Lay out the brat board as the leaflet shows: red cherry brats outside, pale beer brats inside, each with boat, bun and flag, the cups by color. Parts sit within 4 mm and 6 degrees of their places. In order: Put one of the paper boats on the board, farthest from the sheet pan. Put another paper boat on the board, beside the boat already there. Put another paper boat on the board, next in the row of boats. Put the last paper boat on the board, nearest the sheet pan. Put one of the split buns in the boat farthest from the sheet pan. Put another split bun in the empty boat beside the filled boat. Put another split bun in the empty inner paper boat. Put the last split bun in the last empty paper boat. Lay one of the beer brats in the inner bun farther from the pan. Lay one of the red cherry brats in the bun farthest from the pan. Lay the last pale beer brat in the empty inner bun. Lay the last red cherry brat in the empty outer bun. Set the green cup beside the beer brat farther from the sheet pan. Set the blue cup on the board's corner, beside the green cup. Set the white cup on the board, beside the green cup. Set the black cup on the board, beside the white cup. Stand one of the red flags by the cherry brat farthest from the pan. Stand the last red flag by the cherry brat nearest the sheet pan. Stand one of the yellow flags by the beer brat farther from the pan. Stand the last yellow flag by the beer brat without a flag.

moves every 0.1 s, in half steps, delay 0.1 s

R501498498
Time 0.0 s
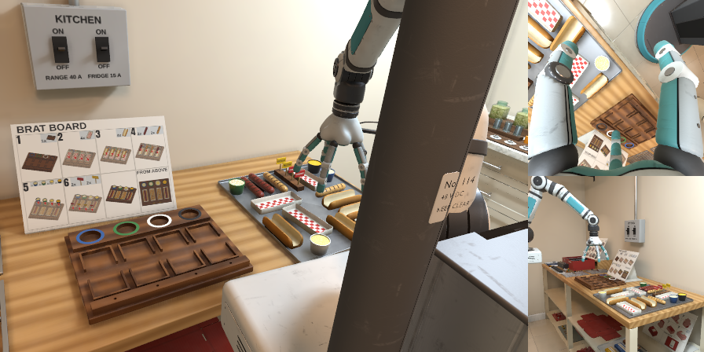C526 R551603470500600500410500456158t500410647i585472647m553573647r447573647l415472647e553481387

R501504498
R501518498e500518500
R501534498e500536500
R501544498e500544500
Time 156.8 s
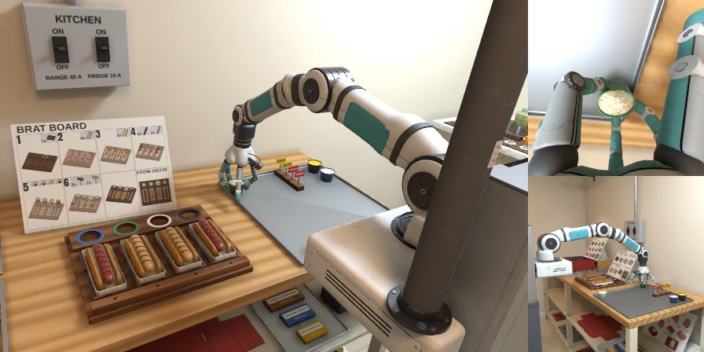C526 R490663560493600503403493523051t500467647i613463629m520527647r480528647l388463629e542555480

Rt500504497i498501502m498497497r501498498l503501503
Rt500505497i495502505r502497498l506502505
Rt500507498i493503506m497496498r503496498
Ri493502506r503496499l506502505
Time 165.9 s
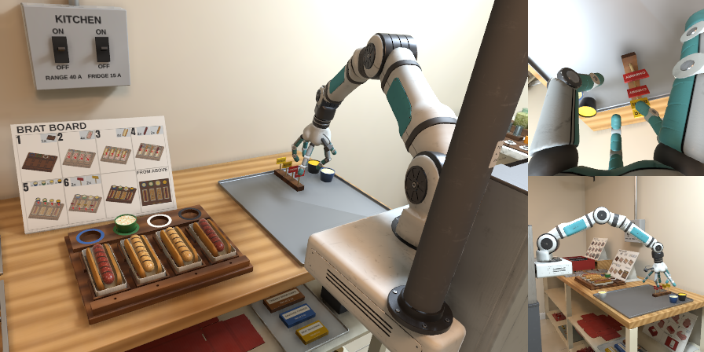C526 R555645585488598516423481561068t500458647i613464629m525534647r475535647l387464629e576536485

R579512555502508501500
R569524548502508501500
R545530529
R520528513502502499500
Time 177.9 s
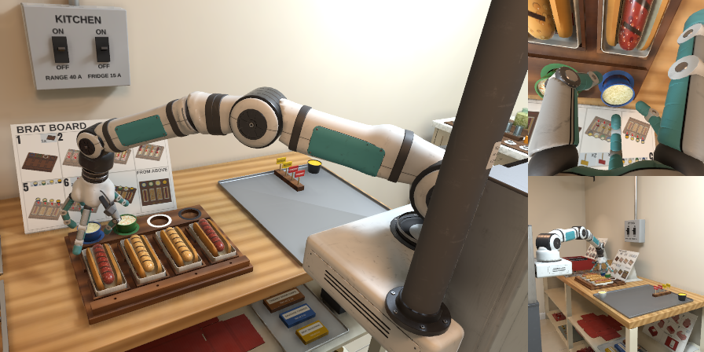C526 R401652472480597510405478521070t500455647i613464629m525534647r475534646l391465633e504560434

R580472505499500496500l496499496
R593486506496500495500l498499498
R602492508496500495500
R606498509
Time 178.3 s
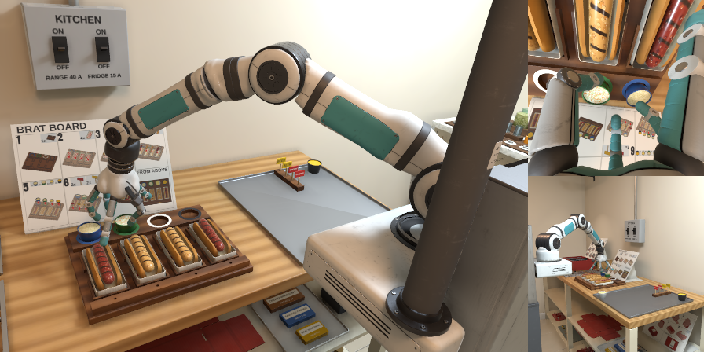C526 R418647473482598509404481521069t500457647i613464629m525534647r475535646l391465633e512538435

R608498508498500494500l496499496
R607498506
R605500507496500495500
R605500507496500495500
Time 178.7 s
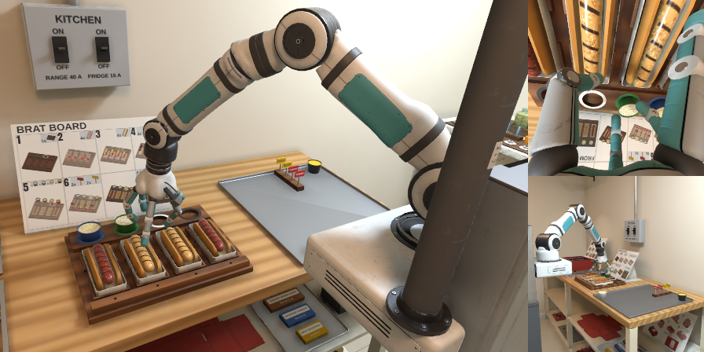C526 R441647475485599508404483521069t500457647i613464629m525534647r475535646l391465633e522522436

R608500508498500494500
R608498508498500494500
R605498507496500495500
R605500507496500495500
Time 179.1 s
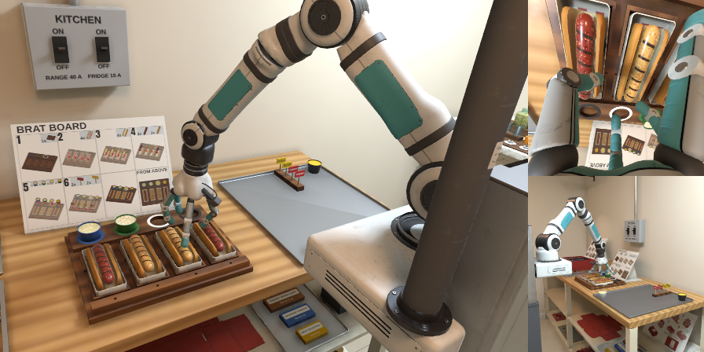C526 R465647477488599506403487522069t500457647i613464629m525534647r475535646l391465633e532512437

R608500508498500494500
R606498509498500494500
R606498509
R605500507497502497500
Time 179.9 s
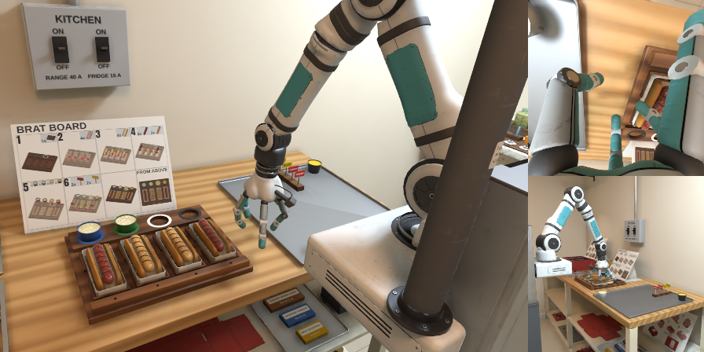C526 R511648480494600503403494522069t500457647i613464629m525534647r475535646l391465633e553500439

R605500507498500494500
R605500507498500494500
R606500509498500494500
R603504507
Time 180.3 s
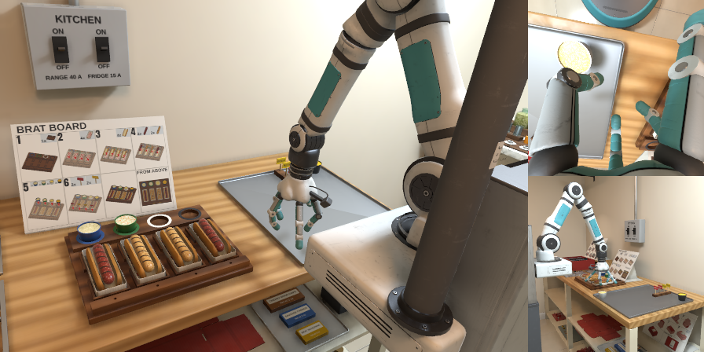C526 R534648482497600501403497522069t500457647i613464629m525534647r475535646l391465633e563497440

R595508507499500496500
R574514505
R544518503499500496500
R521514501
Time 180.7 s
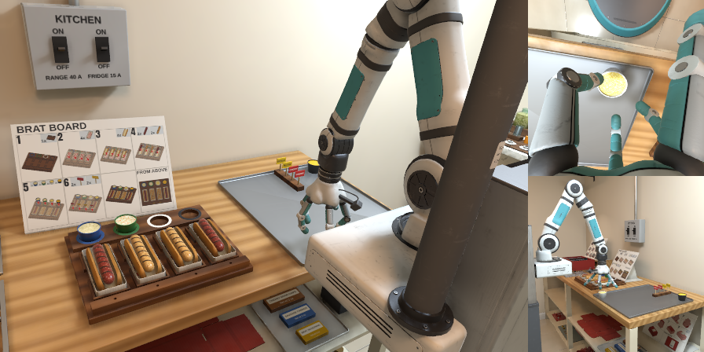C526 R552651483499600500402499522069t500457647i613464629m525534647r475535646l391465633e570496443

hold
hold
R502498499
hold
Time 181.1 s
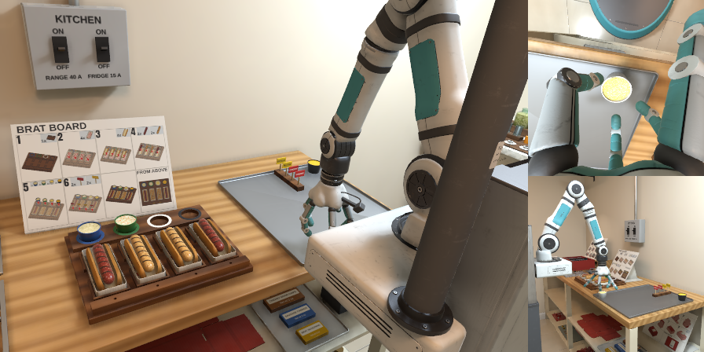C526 R554652483500600500402500522069t500457647i613464629m525534647r475535646l391465633e570497445

hold
R502500499
R500502500
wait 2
R501500498
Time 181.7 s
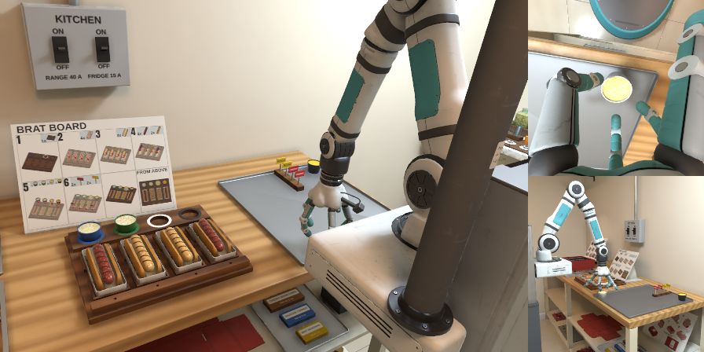C526 R553653483500600500402500522069t500457647i613464629m525534647r475535646l391465633e570497445

R501510498
R501524498501502502500
R501532498
R502534499
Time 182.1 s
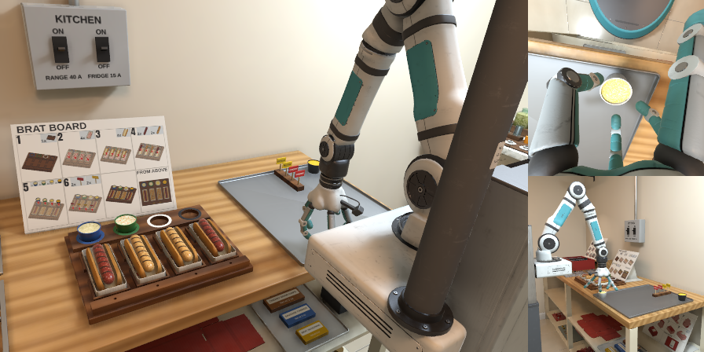C526 R553655483500600500403500523069t500457647i613464629m525534647r475535646l391465633e569498448

R502530499
R504522499
R504512499
R502502499
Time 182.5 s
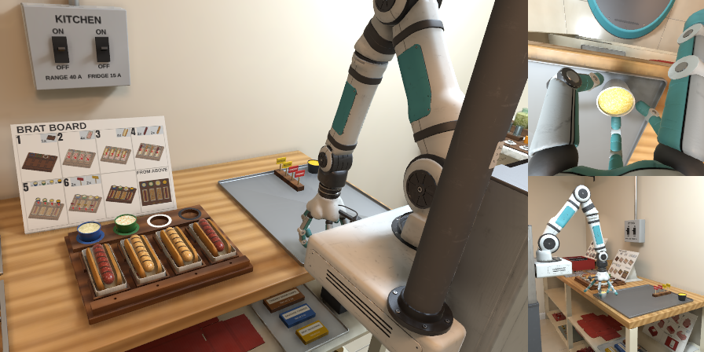C526 R553662483500600500403500523069t500457647i613464629m525534647r475535646l391465633e567503454

hold
Rt500503500m499498500r501499500
Rt500506500m497495500r503496500
Rt500509500m495493500r505493500
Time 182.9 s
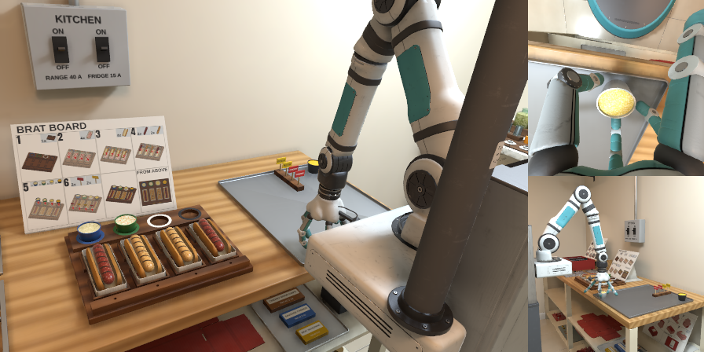C526 R553663483500600500403500523067t500459647i613464629m524533647r475534646l391465633e566503454

Rt500510500m494491500r506491500
Rt500511500m493491500r507491500
Rt500501500m498498500r504494500
Rt500504498m498497498r501499499
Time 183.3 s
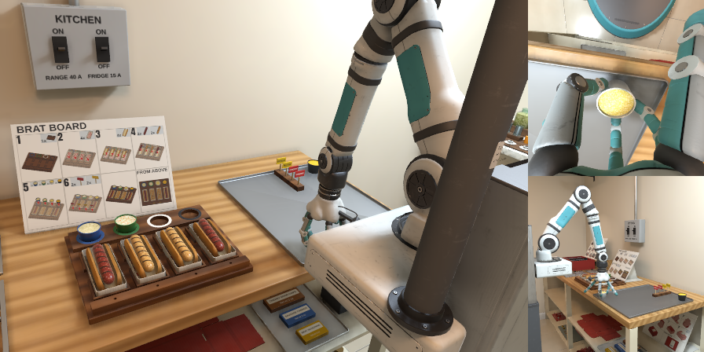C526 R553662483500600500403500523050t500467648i613464629m520527648r481527647l391465633e566503454

Rt500507496i496501503m497495496r502497497l500500499
Ri493502506r502498498l502501502
Rm497496498l504501503
Rt500506498i494502505l503501502
Ri494502505
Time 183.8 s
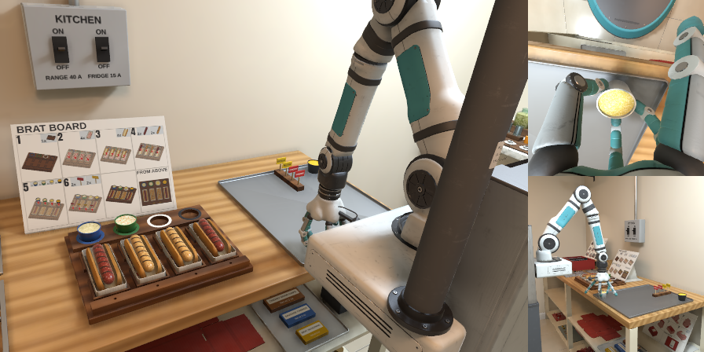C526 R553663483500600500403500523050t500468647i607465635m520527646r480527647l395466637e566503454

Rt500505498i494502505m497495498r502496498l504501503
R501496498l506502504
R501484498i499500500
R499470498r502497499l503501501
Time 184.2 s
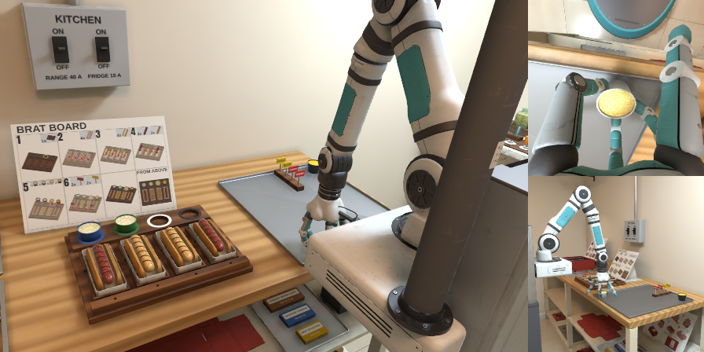C526 R553662483500600500403500523050t500468647i601467639m520527646r480527646l399467639e566503454

R482460503t500506498l502501501
R460458505m497495499l503501502
R432464508
R409472510
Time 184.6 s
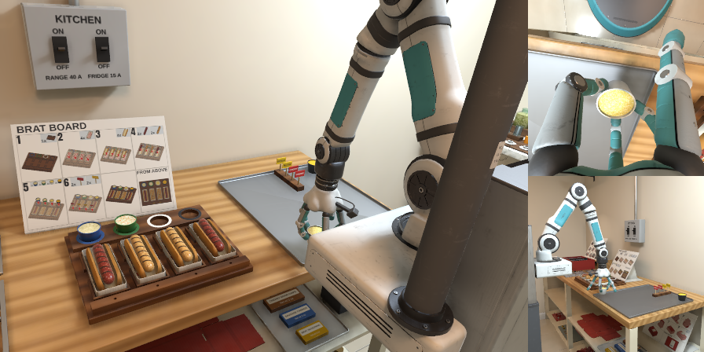C526 R549655483500600500403500523050t500468647i597468642m520527646r480527646l403469641e567499447

R399482511
R399486511
R400486513
R400486513
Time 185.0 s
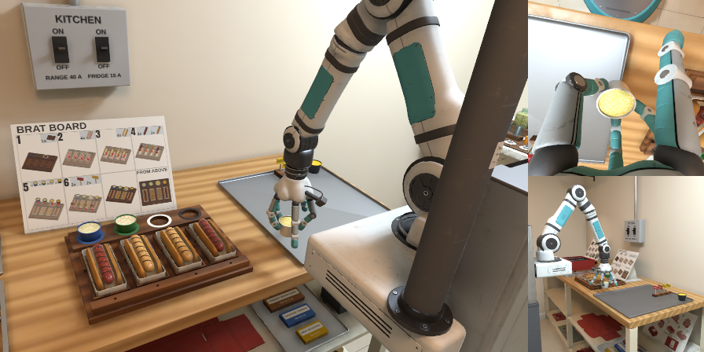C526 R527651486500600500403500523050t500468647i597468642m520527647r480527646l405470643e558500445

R397486511
R397486511
R399486511
R400486513
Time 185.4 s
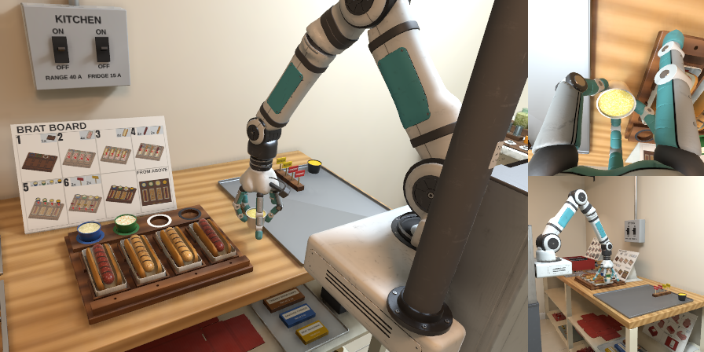C526 R504648489500600500403500523050t500468647i597468642m520527647r480527646l405470643e549505445

R400486513500500500500
R399486511
R399486511
R400486513
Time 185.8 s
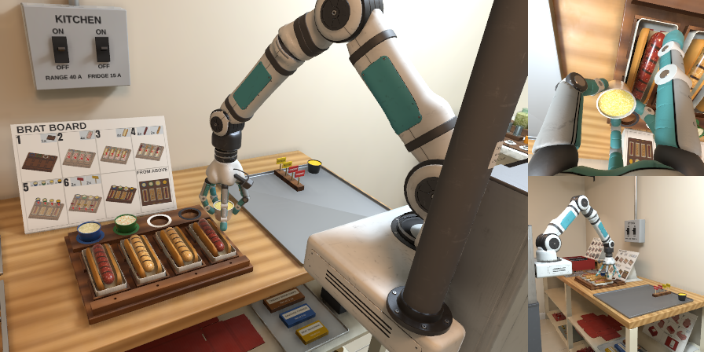C526 R481646491501600500403501523050t500468647i597468642m520527647r480527646l405470643e538512446

R400486513
R400486513
R400490513
R401500510
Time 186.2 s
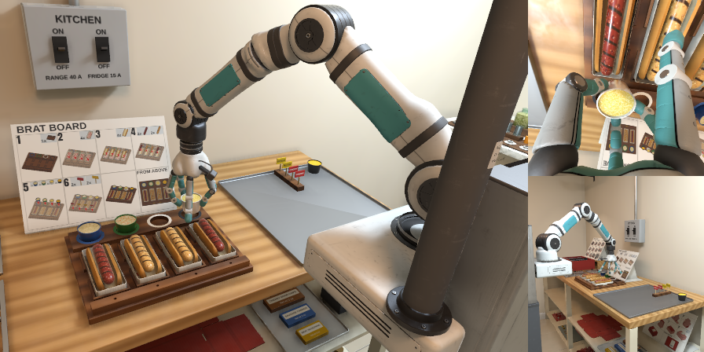C526 R455643495501600500403501523050t500468647i597468642m520527647r480527646l405470643e525527447

R417524508r503498499l500500499
R439544506
R466544505m497494498l501500500
R488532503
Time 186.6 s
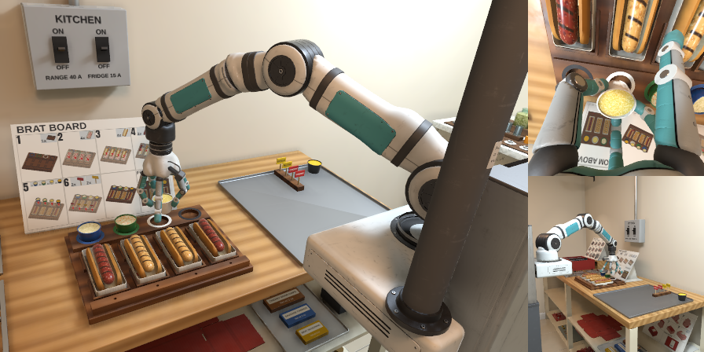C526 R439650497501600500403501523050t500468647i597468642m520527647r481528646l406470643e516543449

R502516499
hold
hold
hold
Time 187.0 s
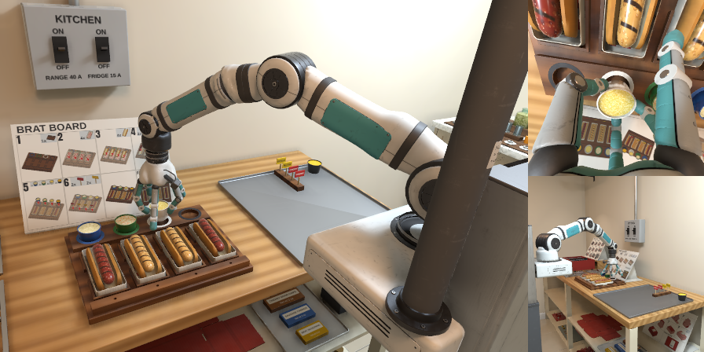C526 R438653497501600500403501523050t500468647i597468642m520527647r481528646l407470643e516544449

R502504499501500502500
R502512499
R502518499
R502518501
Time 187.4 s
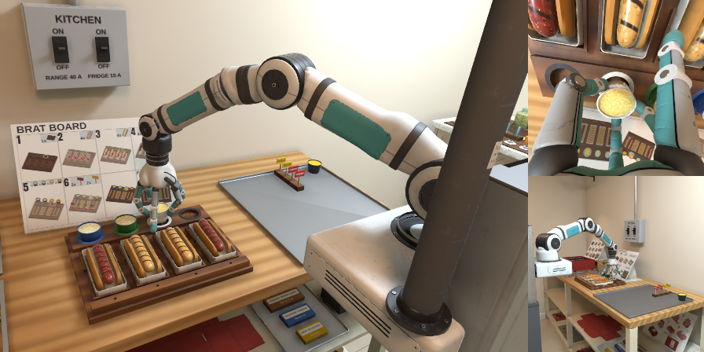C526 R438656497500600500403500523050t500468647i597468642m520527647r481528646l407470643e516546450

R504514499501498502500
R504510499t500504498i504499497m497496498r501497499
R504504499500500500500t500501500i501500499m499499500r500499500
Rt500499500i501500500m500501500r500501500
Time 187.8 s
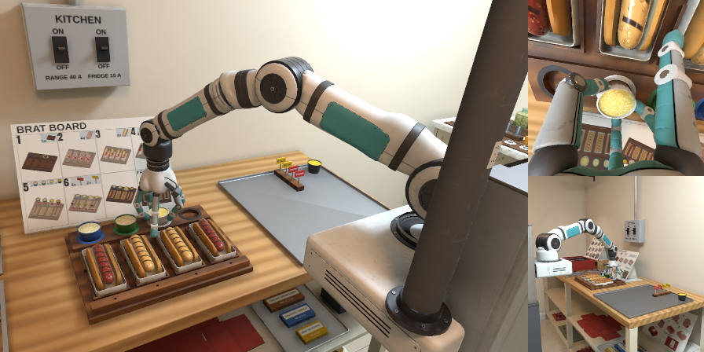C526 R438659497499600500403499522051t500468647i597468642m520527647r481528646l407470643e515547450

Rm501501500r500501500
Rt500499500r500501500
Rm501501500r499501500
Rt500496500i502499499m502502500r498503500l498499499
Rt500494500i506498496m503504500r496505500l492497495
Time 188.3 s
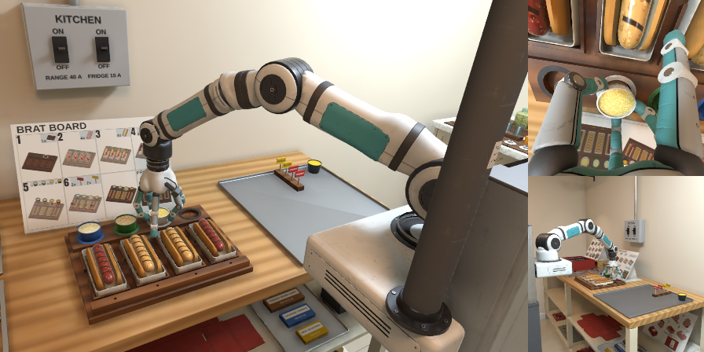C526 R438659497500600500403500522054t500466647i597468642m521529647r480529646l407470643e515547450

R502498499i508497494r497504500l488496492
Ri509497493r498502500l488496491
Ri505498496l490497493
Ri504499496l493498495
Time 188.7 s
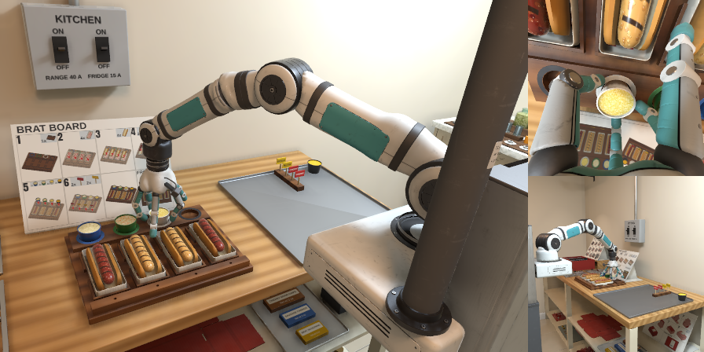C526 R438659497500600500403500522065t500460647i606465635m524532647r477533647l395466635e515548450

Ri504499496l495498496
Rl497499497
Ri508498493
hold
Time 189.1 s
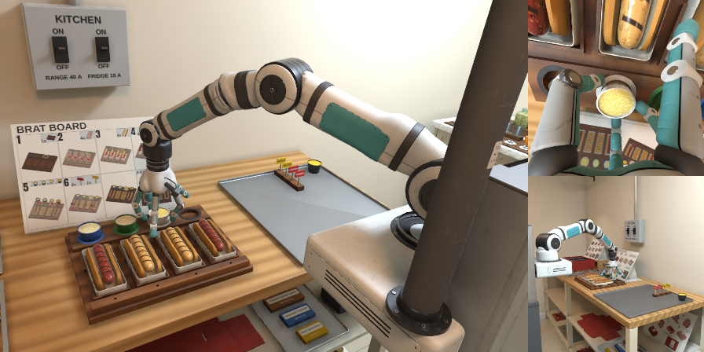C526 R438659497500600500403500522065t500460647i606465635m524532647r476533647l388464630e515548450

hold
Ri502499498
hold
R504496499
hold
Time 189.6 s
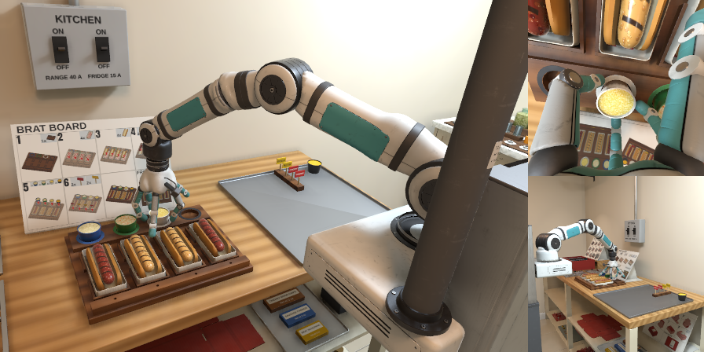C526 R438659497500600500403500522065t500460647i613463629m524532647r476533647l388463629e515548450

hold
hold
R504484499m499500499r500499500
R504468501t500499499m500501499r499500500
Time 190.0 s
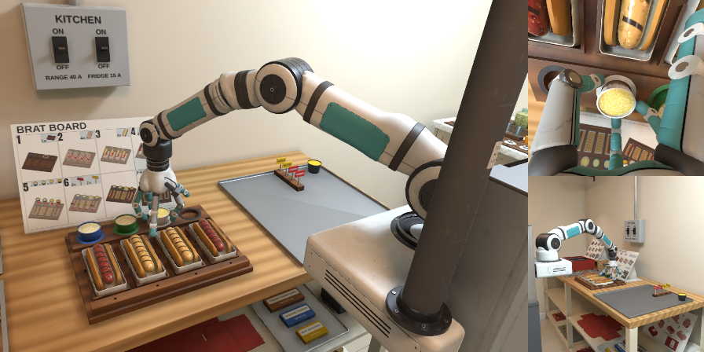C526 R438658497500600500403500522065t500460647i613463629m524532647r476533647l388463629e515547450

R513452509501504502500t500498500m501502500r499501500
R527444524501508502500t500498500
R547450545502514501500
R565466563502520501500
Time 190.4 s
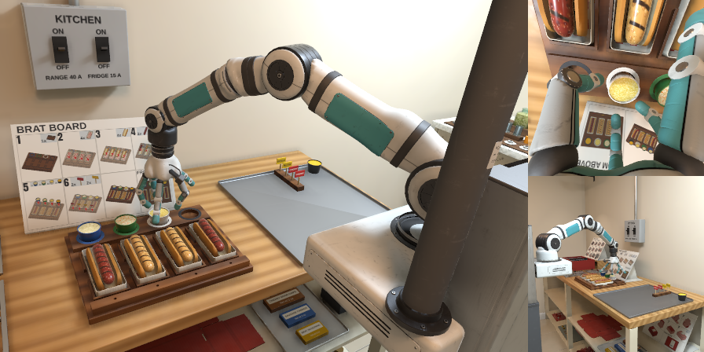C526 R442649501499600501404499527067t500458647i613463629m525534647r476534647l388463629e518540450

R573480571503522503500
R576486575503522503500
R576488575505522503500
R576490573505522503500
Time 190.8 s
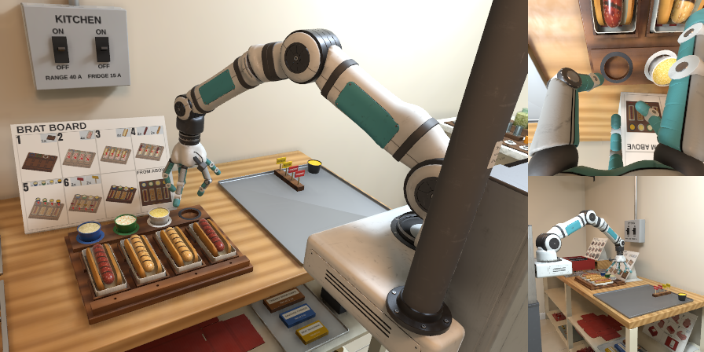C526 R457645517497600503409496542068t500458647i613463629m525534647r475534647l388463629e527533456

R576492573503522503500
R576492575503522503500
R576490575503522503500
R576490573503522503500
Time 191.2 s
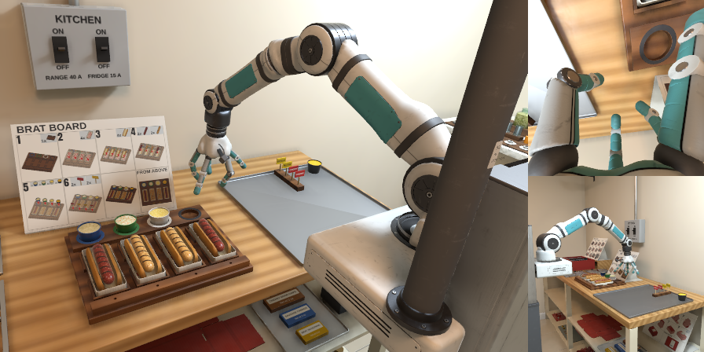C526 R473643533495600507418492557068t500458647i613463629m525534647r475534647l388463629e535530462

R576490573503522503500
R576490575504522505500
R576492575504522505500
R576492573503522503500
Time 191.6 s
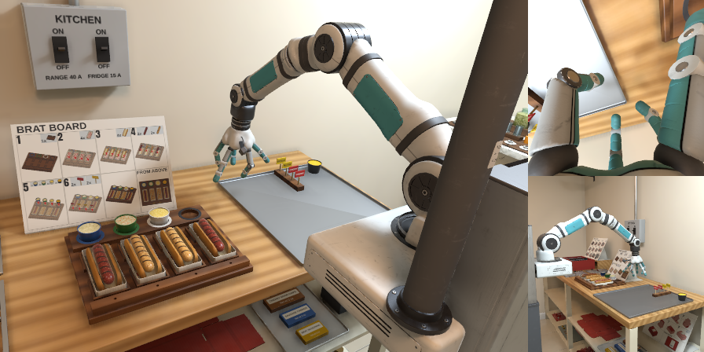C526 R490642550493599509429488570068t500458647i613463629m525534647r475534647l388463629e544530469

R576492573503522503500
R574490575504522505500
R576490573504522505500
R576492573504522505500
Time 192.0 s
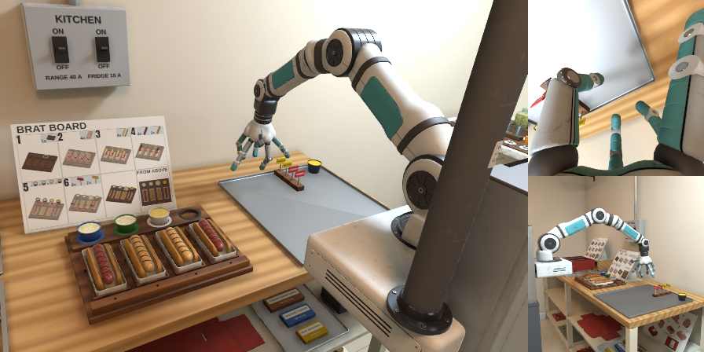C526 R506640567491599513442485580068t500458647i613463629m525534647r475534647l388463629e551533476

R576490573504522505500
R576492573504522505500
R574492573504522505500
R574494573502522506500
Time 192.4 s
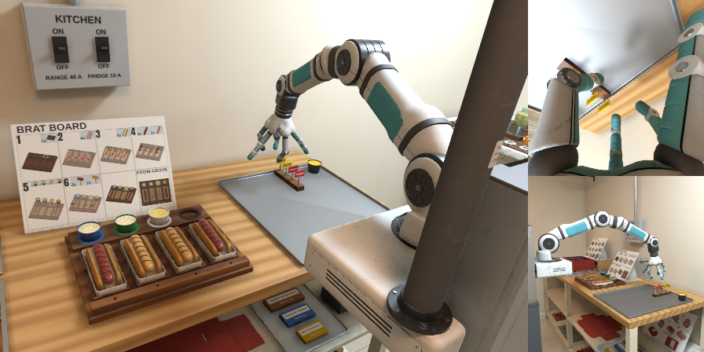C526 R522639583490598516458481589068t500458647i613463629m525534647r475534647l388463629e559539482

R570496568502520506500
R562502560504518505500
R543510542503512503500
R525514522
